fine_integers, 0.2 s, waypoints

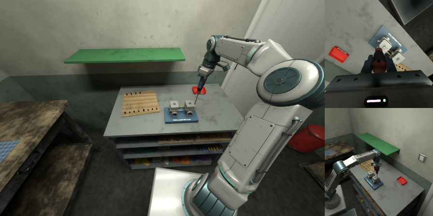R 590 -1 296, 3 5 -100, -84 55 0, 31. Camera 4 161 672, 69 9 -72, 13 -99 0
58978,-67,29561,-14735,27192,397,3118

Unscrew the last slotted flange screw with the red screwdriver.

58753,29,29651,-7707,29905,203,2259
